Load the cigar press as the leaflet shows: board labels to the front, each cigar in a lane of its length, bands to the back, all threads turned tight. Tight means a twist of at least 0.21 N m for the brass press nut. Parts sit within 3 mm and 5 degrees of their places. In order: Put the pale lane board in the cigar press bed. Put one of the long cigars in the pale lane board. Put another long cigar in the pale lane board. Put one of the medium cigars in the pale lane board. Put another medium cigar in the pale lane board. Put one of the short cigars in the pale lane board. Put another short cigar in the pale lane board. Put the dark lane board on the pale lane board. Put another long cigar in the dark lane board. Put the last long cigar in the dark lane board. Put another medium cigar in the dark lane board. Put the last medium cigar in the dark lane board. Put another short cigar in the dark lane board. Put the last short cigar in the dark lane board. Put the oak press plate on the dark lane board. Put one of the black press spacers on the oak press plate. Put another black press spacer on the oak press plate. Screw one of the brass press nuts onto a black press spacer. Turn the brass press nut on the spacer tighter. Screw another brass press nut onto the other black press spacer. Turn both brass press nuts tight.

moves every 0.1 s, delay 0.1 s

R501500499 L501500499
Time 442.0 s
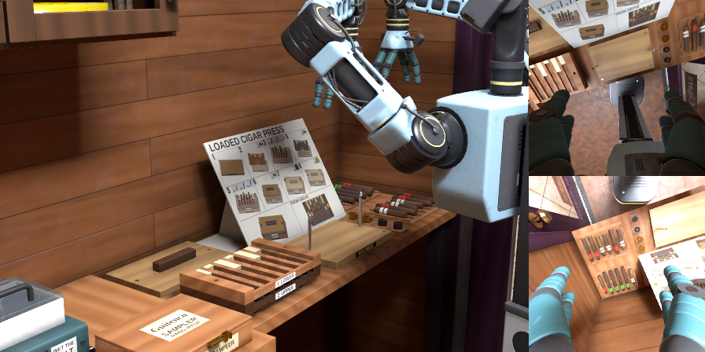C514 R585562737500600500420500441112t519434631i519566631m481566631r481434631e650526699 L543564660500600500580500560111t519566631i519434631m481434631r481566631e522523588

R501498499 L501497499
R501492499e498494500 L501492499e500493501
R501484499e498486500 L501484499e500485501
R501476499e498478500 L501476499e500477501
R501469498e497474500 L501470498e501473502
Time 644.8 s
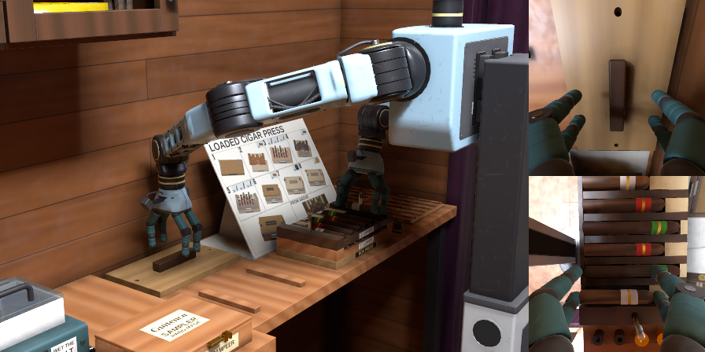C514 R557633683482595475420500560083t519449632i519549633m481556631r481444631e624553739 L447641636500600500420500559085t519551631i519449631m481450631r481551631e486556577

hold
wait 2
R501500500
hold
hold
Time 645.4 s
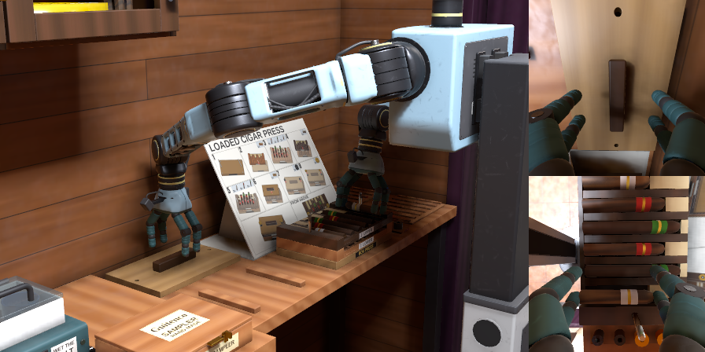C514 R557633683482595475420500560083t519449632i519549633m481556631r481444631e624553739 L446641636500600500420500559085t519551631i519449631m481450631r481551631e486556577

R501500500
R501502500
R501506500
R501509500
R501509500
R500507500
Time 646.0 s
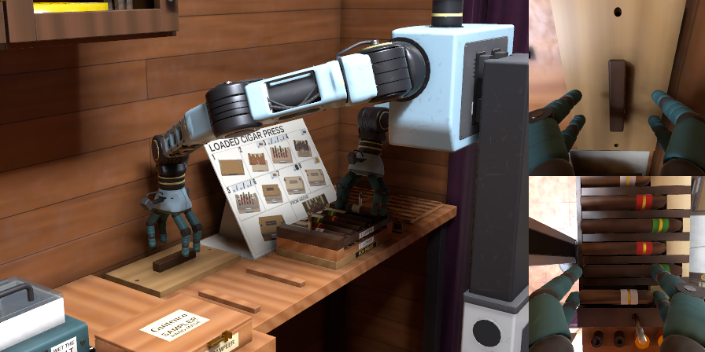C514 R557635683482595475420500560083t519449632i519549633m481556631r481444631e624554739 L446641636500600500420500559085t519551631i519449631m481450631r481551631e486556577

R500504500
hold
R501500499500501501500
hold
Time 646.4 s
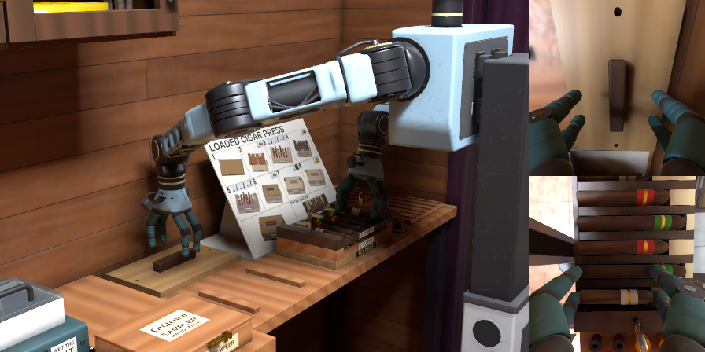C514 R557637683482595475420500560083t519449632i519549633m481556631r481444631e624555739 L446641636500600500420500559085t519551631i519449631m481450631r481551631e486556577

hold
R501500500500500500500
hold
hold
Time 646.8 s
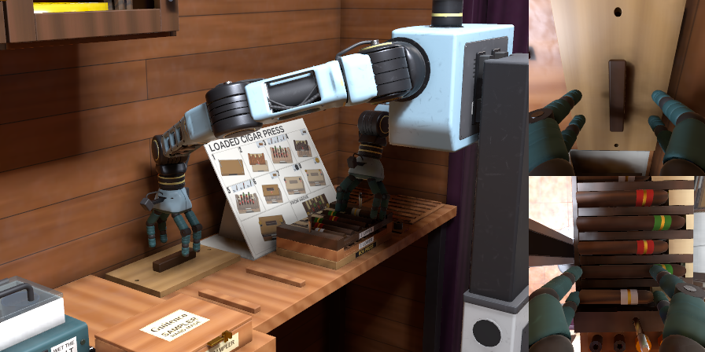C514 R557637683481595475420500560083t519449632i519549633m481556631r481444631e624555739 L446641636500600500420500559085t519551631i519449631m481450631r481551631e486556577

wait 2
Rt500496500i500505500m500497502r500504502
Rt500488499i500513498m500505500r500495500
Rt500484498i500518497m500511499r500489499
Ri500515497m500511498r500489498
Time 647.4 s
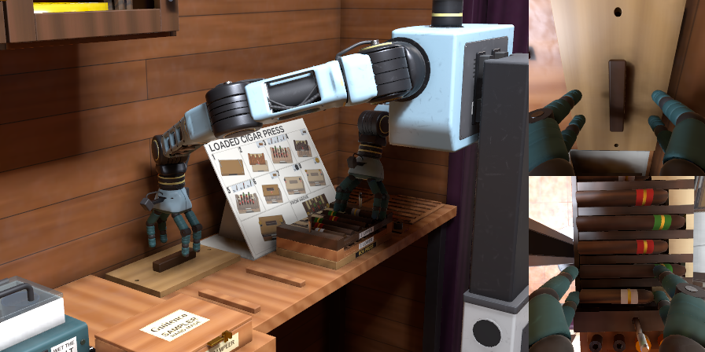C514 R557637683481595475420500560105t519438631i519559632m481561632r481439631e624555739 L446641636500600500420500559085t519551631i519449631m481450631r481551631e486556577

hold
R501499499m500503499r500497499
hold
hold
hold
